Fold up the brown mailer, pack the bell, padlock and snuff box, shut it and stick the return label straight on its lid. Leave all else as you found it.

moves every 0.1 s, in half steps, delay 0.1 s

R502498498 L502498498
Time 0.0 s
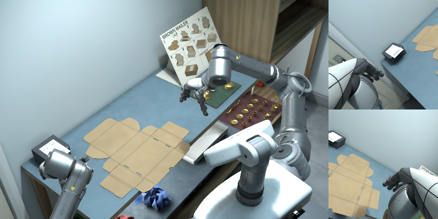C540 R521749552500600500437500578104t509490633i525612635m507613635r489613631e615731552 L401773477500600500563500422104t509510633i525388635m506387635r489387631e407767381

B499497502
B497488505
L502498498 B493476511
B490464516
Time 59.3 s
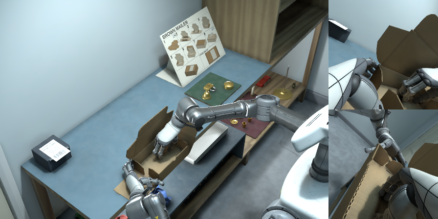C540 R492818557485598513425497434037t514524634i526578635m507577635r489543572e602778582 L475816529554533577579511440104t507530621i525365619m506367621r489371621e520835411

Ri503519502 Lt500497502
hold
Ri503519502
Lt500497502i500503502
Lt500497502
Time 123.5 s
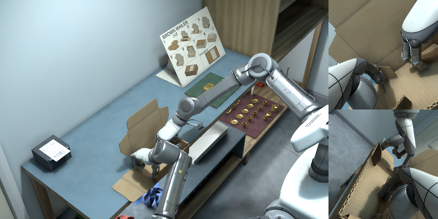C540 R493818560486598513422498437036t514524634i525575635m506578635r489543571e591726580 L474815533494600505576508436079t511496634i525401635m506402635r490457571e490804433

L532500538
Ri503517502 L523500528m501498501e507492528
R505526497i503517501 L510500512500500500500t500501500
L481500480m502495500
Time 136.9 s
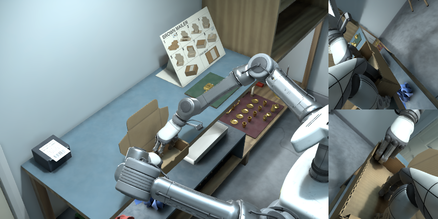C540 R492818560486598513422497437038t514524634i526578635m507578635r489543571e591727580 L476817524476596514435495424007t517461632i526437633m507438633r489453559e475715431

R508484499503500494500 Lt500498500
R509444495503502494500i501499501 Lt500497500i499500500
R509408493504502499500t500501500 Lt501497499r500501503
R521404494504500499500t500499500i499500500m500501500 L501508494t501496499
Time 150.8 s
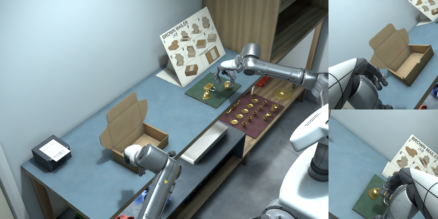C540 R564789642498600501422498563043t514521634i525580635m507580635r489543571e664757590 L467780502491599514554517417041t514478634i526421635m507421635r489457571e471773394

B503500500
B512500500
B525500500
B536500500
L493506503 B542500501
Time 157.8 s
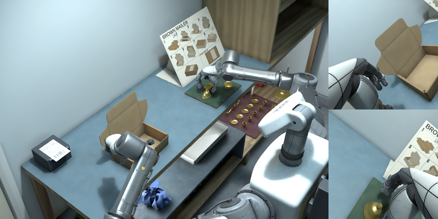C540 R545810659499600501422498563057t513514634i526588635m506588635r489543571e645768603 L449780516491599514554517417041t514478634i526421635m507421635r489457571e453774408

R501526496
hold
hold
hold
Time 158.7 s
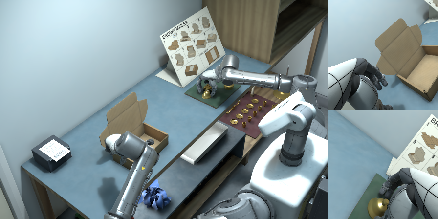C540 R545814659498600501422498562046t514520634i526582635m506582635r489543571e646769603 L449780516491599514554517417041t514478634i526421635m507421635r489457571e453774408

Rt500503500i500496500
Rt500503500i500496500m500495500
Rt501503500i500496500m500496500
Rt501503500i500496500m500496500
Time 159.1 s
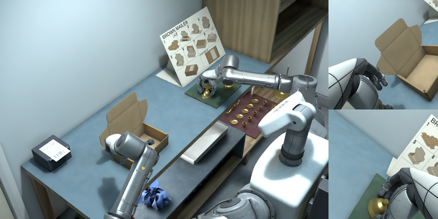C540 R545814659498600501422498562037t514523634i526577635m506576635r489543571e646769603 L449780516491599514554517417041t514478634i526421635m507421635r489457571e453774408

Rt501503500i500496500m500496500
Rt501503500i500496500m500496500
Rt501503500i500496500m500496500
Rt501504500i500496500m500496500
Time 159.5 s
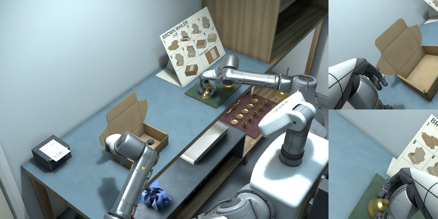C540 R545814658498600501422498562029t515526634i526572635m506571635r489543571e646769603 L449780516491599514554517417041t514478634i526421635m507421635r489457571e453774408

Rt500499500i500496500m500496500
Rt499500500i500501500m501500500
Rt501510498i499497499m500497498r500500499
Rt502521495i499493498m500493497r500500497
Rt502526492i498488496m499489495
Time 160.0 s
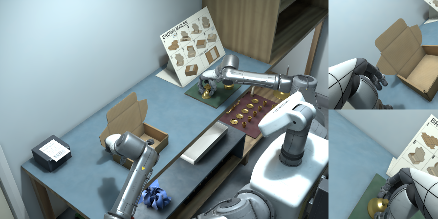C540 R545814658498600501422498562025t515528634i525570635m507570635r489544570e646769603 L449780516491599514554517417041t514478634i526421635m507421635r489457571e453774408

Rt502524493r500500497
Rt502524493i498487496m499487495r500500497
R500492498t502524492m500487495r500500497
R500480498t502524492r500500497
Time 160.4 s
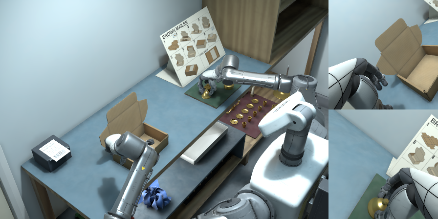C540 R545814658498600501422498562024t515529634i525570635m506569635r489544566e646769603 L449780516491599514554517417041t514478634i526421635m507421635r489457571e453774408

R500476498t502524492r500501497
Rt502523493r500501497
R501492496t502523493r500501497
Rt502523493
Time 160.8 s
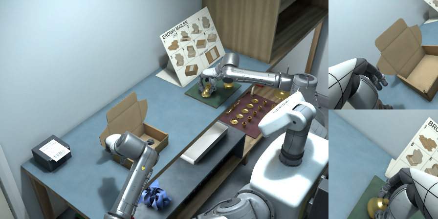C540 R545811658498600501422498562024t515530634i526570635m507569635r489545562e646768603 L449780516491599514554517417041t514478634i526421635m507421635r489457571e453774408

Rt502523493r500501498
R500472498t501523493
R499428496t501523493r500502499
R485404479t501523493
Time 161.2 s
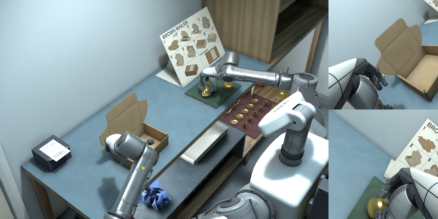C540 R545805658498600501422498562024t515529634i526570635m507569635r489546560e645765604 L449780516491599514554517417041t514478634i526421635m507421635r489457571e453774408

R464416453500498500500t501524492
R443444429500496498500t501524492
R431470417500494498500t501524493
R428484412500494500500t501523493
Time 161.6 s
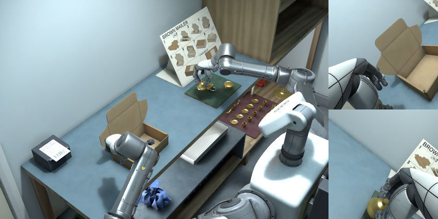C540 R534793646499600501421498561024t515530634i526570635m507569635r489547560e639762606 L448780516491599514554517418041t514478634i526421635m507421635r489457571e453774408

R426490410500494500500t501523493
R427488408500494500500t501523492
R427488408500494500500t501524492
R426488410498494502500t501523492e424508503
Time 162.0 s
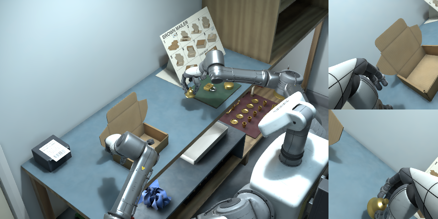C540 R519791628499600502418498557023t515530634i526570635m507569635r489547560e626766607 L448780516490599514554517417041t514478634i526421635m507421635r489457571e453773409

R426488410498492502500t501523493e419506500
R428488410500492500500t501523493
R428488410500494500500t501523493
R428492410500496500500t501523493
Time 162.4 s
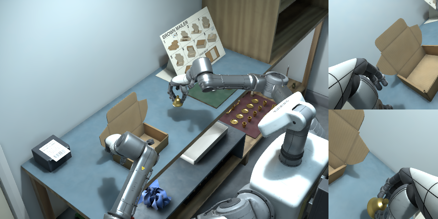C540 R503789609499600501416499554024t515530634i526570635m507569635r489547560e610768606 L448780516490599514554517418041t514478634i526421635m507421635r489457571e453773408

R429496408500496502500t501523493
R431500409500496502500t501523493
R433504409500496500500t501523493
R431506409t501524493
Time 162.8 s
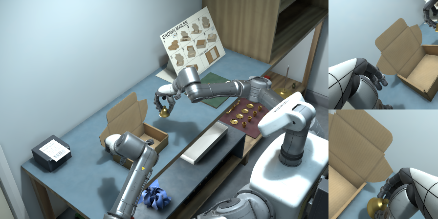C540 R488789591499600501414499551024t515529634i526569635m507569635r489547560e591770602 L448780516491599514554517418041t514478634i526421635m507421635r489457571e453773408

R431506409t501524493
R433506407500498502500t501524493e414502460
R433508407500496502500t501523492
R433506409t501523492
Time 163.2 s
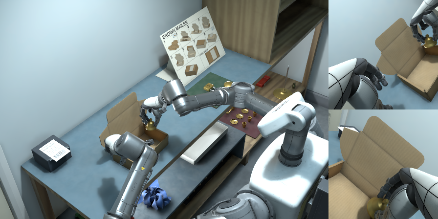C540 R474791571499600501413498550023t515530634i526569635m507569635r489547560e573771594 L448780516491599514554517418041t514478634i526421635m507421635r489457571e453773408

R433506409500498500500t501523492
R438522416t501523493
R443548429500498502500t500523493
R456574452t500523493
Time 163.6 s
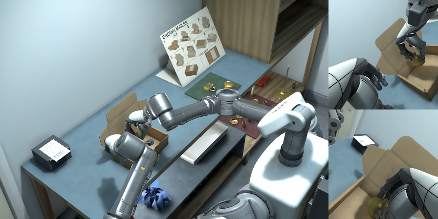C540 R460797554499600501413499549023t515530634i526569635m507569635r489547560e558773582 L448780516491599514554517418041t514478634i526421635m507421635r489457571e453773408

R472596477t500523493e489544472
R487590494t500523493
R498562502t500523493
R504530501t500512497i499494499m500494498
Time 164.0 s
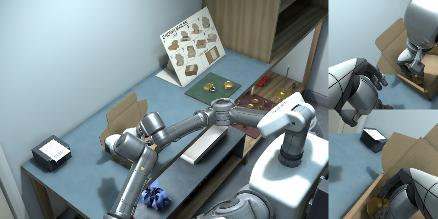C540 R455814551499600501413499549023t515529634i526569635m507569635r489547560e557781578 L448780516491599514554517418041t514478634i526421635m507421635r489457571e453773409

Rt500501500i500501500m500500501
R504502501t500499500m500501500
hold
Ri500501500m500501500
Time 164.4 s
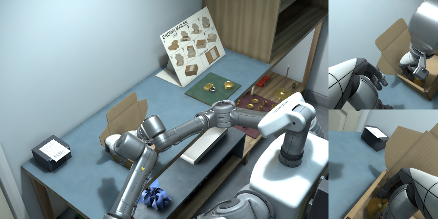C540 R455815551498600501413498549027t515527634i526571635m507570635r489547560e557782577 L448780516491599514554517418041t514478634i526421635m507421635r489457571e453774408

Rt500499500m500502500
Rt499496500i500505500m500506500
Rt499492500i500510500m500510500r500498505
Rt499491500i500511500m500510500
Rt499495500i500507500m500507500r500499506
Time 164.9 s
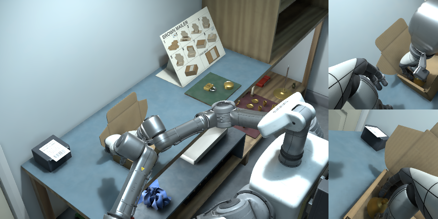C540 R455816551498600500413498549040t514522634i526579635m507578635r489546563e557782578 L448780516491599514554517418041t514478634i526421635m507421635r489457571e453774408

Ri500502500r500499506
Rr500499505
Rm500501500r500499504
Rm500501500
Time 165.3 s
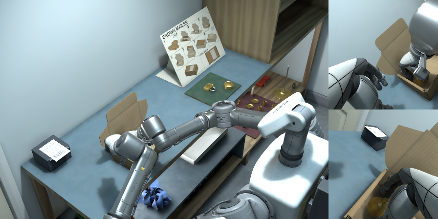C540 R455816551498600501413498549048t513518634i526583635m507583635r489544570e557782578 L448780516491599514554517418041t514478634i526421635m507421635r489457571e453774408

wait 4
R504498503
R503498505
hold
hold
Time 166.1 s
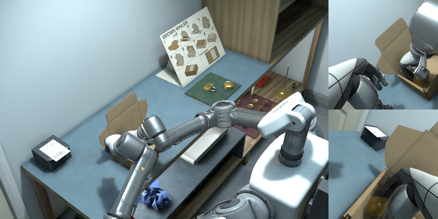C540 R455816551498600501413498549048t513518634i526583635m507583635r489544571e558782578 L448780516491599514554517418041t514478634i526421635m507421635r489457571e453774408

hold
R504452499
R508408501i500501500m500501500
R522394516
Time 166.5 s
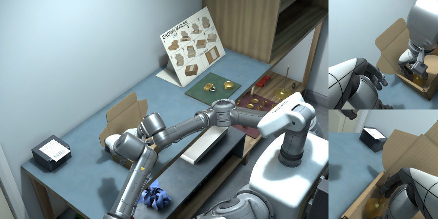C540 R456807551498600500413498549048t513518634i526583635m507584635r489544571e556778579 L448780516491599514554517418041t514478634i526421635m507421635r489457571e453773408

R540412537t500499500e518454536
R560446561500502498500i500501500e546474549
R576474576500504498500t500498500i500501500m500501500e568492554
R581492583i500501500e582504555
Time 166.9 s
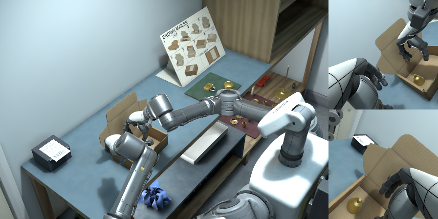C540 R467795562498600501413498550050t513518634i526584635m507584635r489544571e565773588 L448780516491599514554517417041t514478634i526421635m507421635r489457571e453773408

R582494586500502500500i500501500m500501500e584502551
R583496584500504500500t500499500i500502500m500501500e589502548
R581496583t500499500m500501500
R581496583500504498500t500498500i500502500m500502500
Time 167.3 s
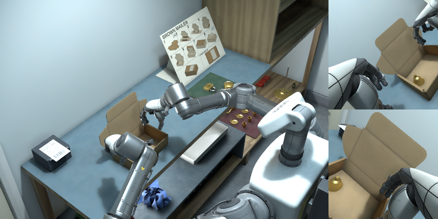C540 R483794580497600501414497552053t513516634i526586635m507586635r489544571e584773599 L448780516491599514554517418041t514478634i526421635m507421635r489457571e453774408

R581494583
R581494583500504498500t500498500i500501500m500502500
R581494583i500501500
R581496583500504500500t500498500i500502500
